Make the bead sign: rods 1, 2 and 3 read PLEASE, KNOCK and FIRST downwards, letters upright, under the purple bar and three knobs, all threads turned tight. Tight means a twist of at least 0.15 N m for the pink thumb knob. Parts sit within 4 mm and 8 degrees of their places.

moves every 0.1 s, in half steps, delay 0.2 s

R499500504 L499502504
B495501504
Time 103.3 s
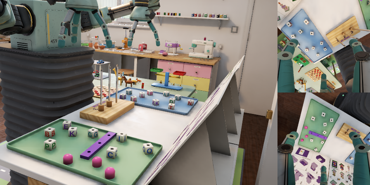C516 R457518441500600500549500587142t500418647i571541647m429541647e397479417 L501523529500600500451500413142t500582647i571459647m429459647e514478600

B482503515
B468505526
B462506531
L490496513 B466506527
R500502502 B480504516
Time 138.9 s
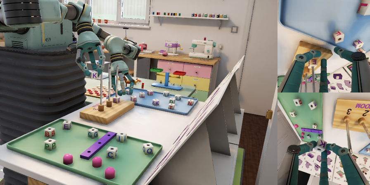C516 R463545477532587462576500565021t500470648i511507648m490507648e419497436 L488583534524591465583500556033t500540647i515491647m486492647e492545622

R533452606500450500500e544502535 L609498475496566499500
R534470612500456500500e552510544 L610496479494564497500
R536488616500462500500e560516559 L609498485492564497500
R530508599500474500500e551528550 L611498490492564497500
R522522572 L612498494490564499500
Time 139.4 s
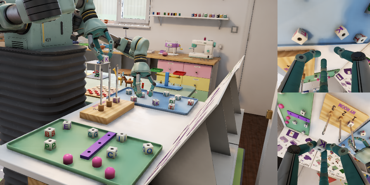C516 R469535496543587474551500586021t500470648i511507648m490507648e429493445 L509583529506590458599500516033t500540647i515491647m486492647e492544624

R510526540 L610496496490560499500
R503518519 L607496497490554501500
L597496498492544501500
L581498499494530501500
L560500503496516499500
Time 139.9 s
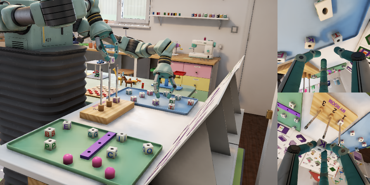C516 R473538508545587478543500590021t500470648i511507648m490507648e438496455 L531582527488588453597501475033t500540647i515491647m486492647e495541613

hold
hold
hold
hold
hold
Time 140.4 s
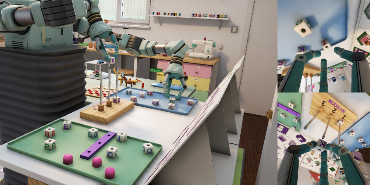C516 R473538508545587478543500590021t500470648i511507648m490507648e438496455 L540581527483586453594500466033t500540647i515491647m486492647e497535602

L500502502
hold
R498502502
hold
hold
R500502502
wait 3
R497508504 L498504502
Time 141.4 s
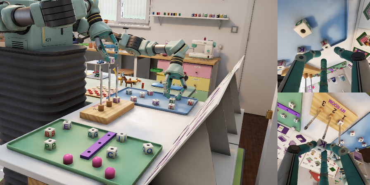C516 R473538507545587478543500590021t500470648i511507648m490507648e438497454 L540581527483587453594500466033t500540647i515491647m486492647e497535601

R495516503500498500500 L498508502
R495522503 L496518497
R497524504 L497526495
R497526504 L495532493
R499532504502500498500 L495532493
R497546504 L495530495
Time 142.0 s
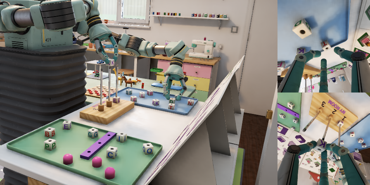C516 R473540507545587479543500590021t500470648i511507648m490507648e438499454 L540583527483587453594500466033t500540647i515491647m486492647e496536601

R500564502502498498500e483586479 L497528495
R498584502e480602483 L497524495
R497598504e477602480 L496520497
R497608504 L496516497
R497612504 L498514500
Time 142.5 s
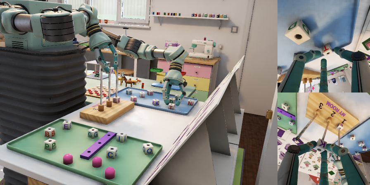C516 R473549507546587480542499591021t500470648i511507648m490507648e437510453 L540588525483587453594500466033t500540647i515491647m486492647e495539599

R497608504
R497600504e454620493
R497578504
R497556504
hold
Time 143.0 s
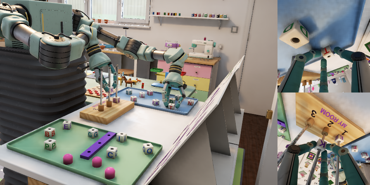C516 R473571507546587480542499591021t500470648i511507648m490507648e433530453 L539591524483587453594500466033t500540647i515491647m486492647e495540597

hold
R499506504
hold
hold
hold
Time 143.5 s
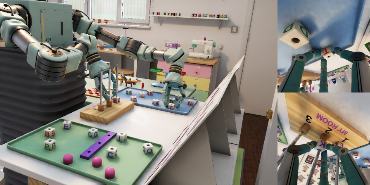C516 R473578507546587480542499591021t500470648i511507648m490508648e430538454 L539591524483587453594500466033t500540647i515491647m486492647e495540597

R497500504 Lt500494500i498502500m503502500
Lt500495500
Lt500495500i498502500
Lt500495500i497501500m503501500
Lt500495500i497501500m503501500
Lt500495500m503502500
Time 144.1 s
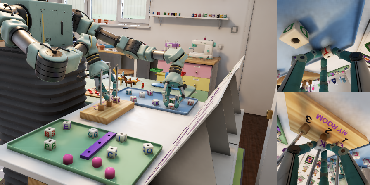C516 R473578507546587480542499591021t500470648i511507648m490507648e430539454 L539591524483587453594500466026t500535647i513493647m488493647e495540597

Lt500495500i498502500
Lt500494500i498503500m502504500
Lt500493499i499504500m502505499
L498502502t500491498i499505500m503506498
Lt500490497i498506498m503507497
Li497507497
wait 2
Rt500495499i503502500m497502500
Rt500496499
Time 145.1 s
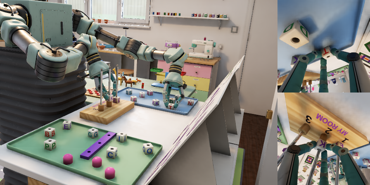C516 R473578507546587480542499591021t500470648i511507648m490508648e430539454 L539591524483587453594500466020t500531648i511494648m490494648e495540598

hold
Rt500494500
Rt500493501i500499500m499499500
Rt500495500i501499499m499499499
Ri501500499m498500499
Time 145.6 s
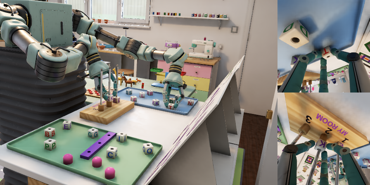C516 R473578507546587480542499591030t500463647i513509648m487509648e430539454 L539591524483587453594500466020t500531648i511494648m491494648e495540598

hold
Ri501500499m498499499
Rm500499500
Ri500499500
hold
hold
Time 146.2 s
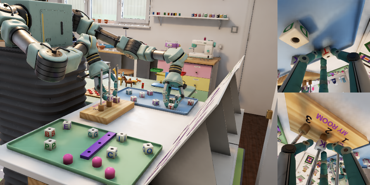C516 R473578507546587480542499591033t500460647i514509647m485509648e430539454 L539591524483587453594500466020t500531648i511494648m490494648e495540598

R499500506
R501496508m502500499
R499484508m501500499
R497464508 L498500502
R493432507m499500500 L498486502
R491400507t500501500i500500499e519396479 L496468501
R489376506500492500500e513380478 L484438496500498500500
R487362508500484500500m499500500e502380474 L465418489500492500500
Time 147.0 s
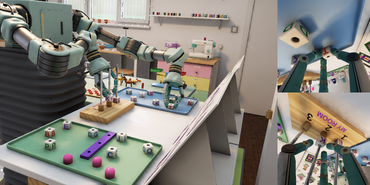C516 R472574508546587480542499591032t500460647i514508647m487509647e433533454 L539591524483587453594500466020t500531648i511494648m491494648e495540598

R487358504500474500500e485396464 L439410475500478500500
R491362495500466500500i501500500e468418455 L418414466500464500500
R501386462500460502500e442476437 L403422460498450500500
R514416427500460502500 L397428459498442502500
R527462395498462500500 L397432457498438502500
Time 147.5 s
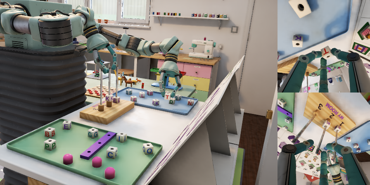C516 R471548509548586486531498595032t500461647i514508646m485509647e435509451 L532576521488587452597499475020t500531648i511494648m491494648e496537605

R534500378498466500500 L397432455498438502500e511466481
R535526368498472500500 L399432455498438502500e512456459
R531540367498476500500 L399432457498436502500e513444439
R525548366 L399432457498436502500
R517556369496490497500e414620492 L399432457498436502500
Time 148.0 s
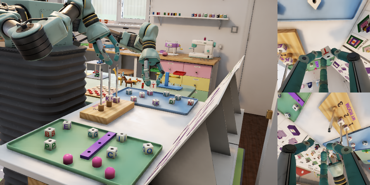C516 R475538493550587498508498600033t500461647i515508646m485509647e421521439 L515564513506587451599499511020t500531648i511494648m491494648e498532609

R509564370e419610501 L401432458500436502500
R500570375496502499500e424604507 L401432458500436502500
R493576378498508500500 L401432456500436502500
R488580383498514500500 L401434456500434500500
R488582385498520500500 L399438455500434500500
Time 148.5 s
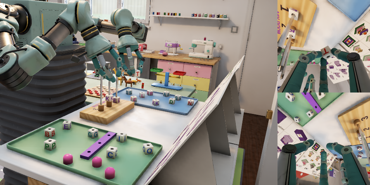C516 R480550464550587502499499600033t500461647i515508646m485509647e406543437 L494549503528587458584500555020t500531648i511494648m491494648e500515594

R494584388498524500500e453574530 L397442455500436500500
R502584387498528500500e471568536 L392456452498444500500
R510584388498530500500e484560540 L394474452498456500500
R516582391498528500500e493544533 L414500463498472502500
R519578398498522500500e500530526 L445518478
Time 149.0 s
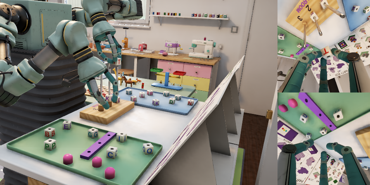C516 R479565440550587495511499599033t500461647i515508646m485509647e396558441 L475536493543587474554499584020t500531648i511494648m491494648e490486569

R516564417498516500500 L473522492500494502500
R512548441
R509526467498504500500
R504512484
hold
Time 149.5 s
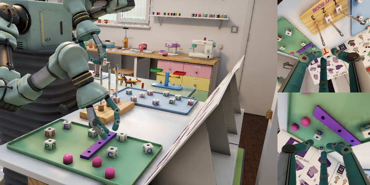C516 R482580420548587488525499597033t500461647i515508646m485509647e396564446 L464538488545587479543500590020t500531648i511494648m491494648e481480558

R500500502
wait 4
R499498504
hold
hold
L497508506
L495516505
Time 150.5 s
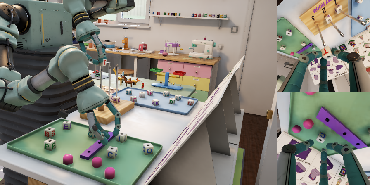C516 R482581418548587487526500597033t500461647i515508646m485509647e396564446 L464538488545587479543500590020t500531648i511494648m491494648e481480558

L495522505
L497524504
L497526504500500498500
L499530504
L499546504e494542475
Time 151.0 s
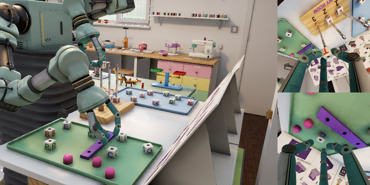C516 R482581418548587487526500597033t500461647i515508646m485509647e396564446 L463540488545587479543500590020t500531648i511494648m491494648e482481557

L499562504
L497584504
L500598502
L498608502
L499612504e493594477
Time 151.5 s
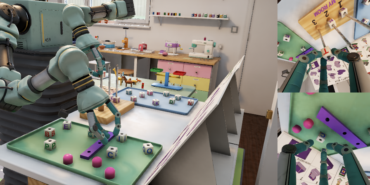C516 R482581418548587487526500597033t500461647i515508646m485509647e396564446 L463550488546586479543499590020t500531648i511494648m491494648e483489555

L499610504e491594478
L499600504e488590482
L497580504
R497498504 L497556504
hold
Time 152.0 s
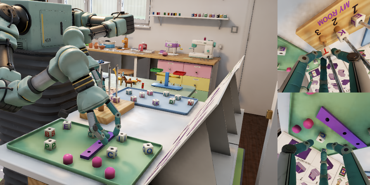C516 R482581418548587487526500597033t500461647i515508646m485509647e396564446 L463573488546586479543499591020t500531648i511494648m491494648e483506553

L499516504
hold
hold
hold
Lt500505500i503499500m497499500
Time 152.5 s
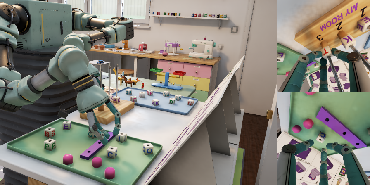C516 R482581418548587487526500597033t500461647i515508646m485509647e396564446 L463578488546586479543499590020t500531648i511494648m491494648e483512553

Lt500504499
hold
Lt500504499i503498500m497498500
Lt500506500
hold
Lt500502500
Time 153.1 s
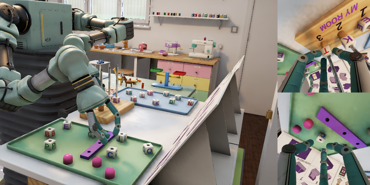C516 R482581418548587487526500597033t500461647i515508646m485509647e396564446 L463578488546586479543499590028t500536647i514493648m488493648e483512553

Li500500499m499500499
Lm499500499
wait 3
L498500502
L494498501
L483492506
L468486514
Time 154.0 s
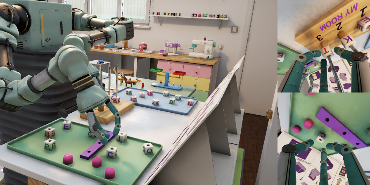C516 R482581418548587487526500597033t500461647i515508646m485509647e396564446 L463578488546586479543499590033t500540647i515492647m486491647e483512553

L446476527
L434470541
L450476568502502500500e488458486
L478488594502504500500e512470516
L518502616504508503500e544494559
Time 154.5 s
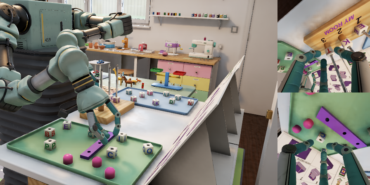C516 R482581418548587487526500597033t500461647i515508646m485509647e396564446 L455574491546586479543500590033t500540647i515492647m485491647e481506551

L544512628503512505500
L560520632503514507500
L566524633503514507500
L575522628503514507500e565540655
L584522621503516507500e554548673
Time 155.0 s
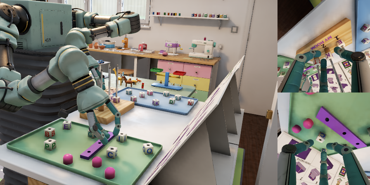C516 R482581418548587487526500597033t500461647i515508646m485509647e396564446 L460575514542588477549499587033t500540647i515492647m485491647e490504564

L598518607503516505500e541546682
L612516593503516505500e524538683
L625514574502514502500
L635510560500514500500
L640508550500516498500
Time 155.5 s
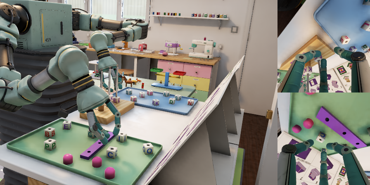C516 R482581418548587487526500597033t500461647i515508646m485509647e396564446 L478578535536590475558500582033t500540647i515492647m485491647e501513601

L641508548498516498500
L643506547498516498500
L641506548497516495500
L641506548495516495500
L640506552495514495500
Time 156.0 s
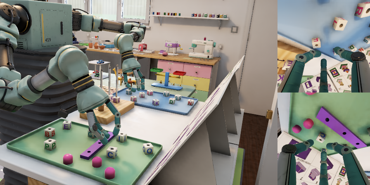C516 R482581418548587487526500597033t500461647i515508646m485509647e396564446 L505580544533590471565500576033t500540647i515492647m485491647e498517630

L640506552495514495500
L640506554495514493500
L636506554495512493500
L628506553495510493500
L605504543
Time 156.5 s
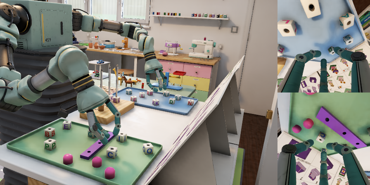C516 R482581418548587487526500597033t500461647i515508646m485509647e396564446 L530581553533588466572500570033t500540647i515492647m485491647e494518642

L578502533
L548502519
hold
L507502505
hold
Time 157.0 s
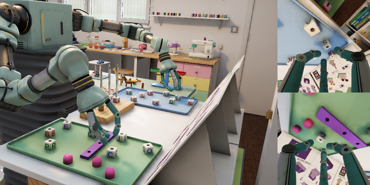C516 R482581418548587487526500597033t500461647i515508646m485509647e396564446 L550581561533587462575500567033t500540647i515492647m485491647e494519643

hold
L502514500
L507530497
L509546491
L512552490
L509548491
L507538495
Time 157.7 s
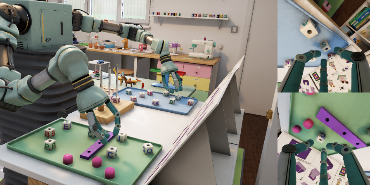C516 R482581418548587487526500597033t500461647i515508646m485509647e396564446 L552584560534586463575500567033t500540647i515492647m485491647e494521642

L505524497
L502512500
hold
hold
hold
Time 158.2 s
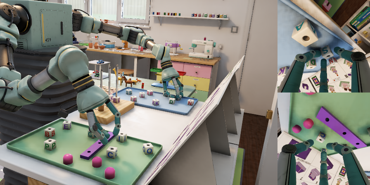C516 R482581418548587487526500597033t500461647i515508646m485509647e396564446 L553591558534586463575500567033t500540647i515492647m485491647e495524639

hold
Lt500494500i497501500m502502500
hold
Lt500494500i497502500m503502500
Lt500494500i498502500m503501500
Lt500494500i498502500m503501500
Lt500494499i498502500
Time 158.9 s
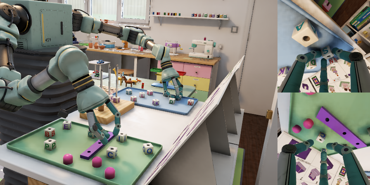C516 R482581418548587487526500597033t500461647i515508646m485509647e396564446 L553591558534586463575500567026t500534647i512492647m487493647e495525639

Lt500492499m502502500
Lt500491498i498503500m502503500
Lt500490497m501504500
Li499505499m501506499
Lt500490497i498507498m502507498
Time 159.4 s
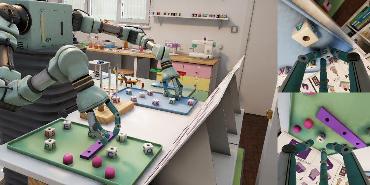C516 R482581418548587487526500597033t500461647i515508646m485509647e396564446 L553591558534586463575500567022t500531648i511492648m489492648e495525639

hold
hold
hold
hold
L500504500
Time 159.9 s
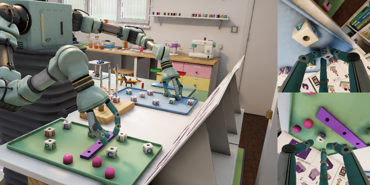C516 R482581418548587487526500597033t500461647i515508646m485509647e396564446 L553591558534586463575500567022t500530648i511492648m489493648e495525639

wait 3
L500488502
L498470500
L485438492500498500500
L464414483500496500500
L436406469500492500500
L413410457500490500500
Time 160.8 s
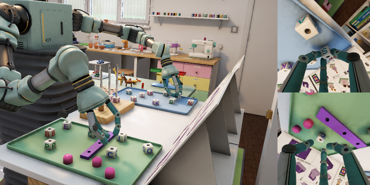C516 R482581418548587487526500597033t500461647i515508646m485509647e396564446 L552588558534587463575500567022t500530648i511493648m489493648e495523639

L398418447500486500500e516440470
L393422444500482500500e518442458
L391422442500480500500e522436445
L391422442500480502500
L389422442500480502500
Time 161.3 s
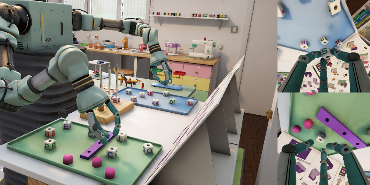C516 R482581418548587487526500597033t500461647i515508646m485509647e396564446 L535568548537587466568499573022t500530648i511493648m489493648e496512639

L389424442500480502500
L389422442500480500500
L389424444500480500500
L389422444500480500500
L389424444500480500500
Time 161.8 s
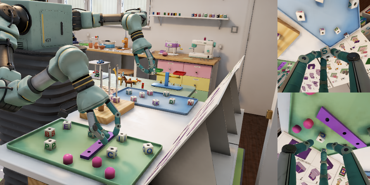C516 R482581418548587487526500597033t500461647i515508646m485509647e396564446 L513552536541587471558500582021t500530648i511493648m489493648e500499626

L387428441500480502500
L385434439500482502500
L384450439500484500500
L387470441500488500500
L411498457500492500500
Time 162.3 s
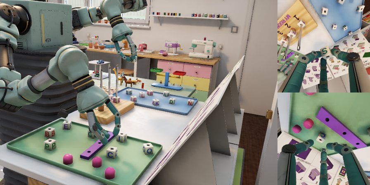C516 R482581418548587487526500597033t500461647i515508646m485509647e396564446 L494539525544587476548500588021t500530648i511493648m489493648e497477604

L441518473
L471524490
hold
hold
hold
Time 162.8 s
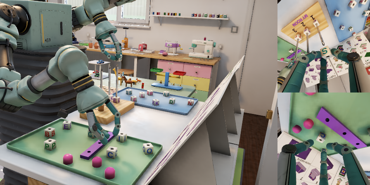C516 R482581418548587487526500597033t500461647i515508646m485509647e396564446 L478537516546587479543499590021t500530648i511493648m489493648e489467587

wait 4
L499500504
hold
hold
R500504502 L499508504
R502508502 L499516506498500500500
R504516501 L499522506
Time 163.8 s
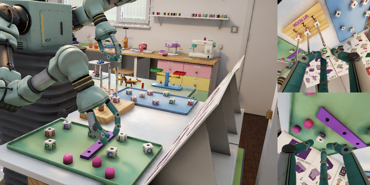C516 R482581418548587487526500597033t500461647i515508646m485509647e396564446 L477538516545587479543500590021t500530648i511493648m489493648e490467586

R508522501500498500500 L499524506
R508528501 L499526504498502500500e507526479
R508530501 L499532504
R508530499498498500500 L499546504496504501500
R508526501 L499564504496504501500
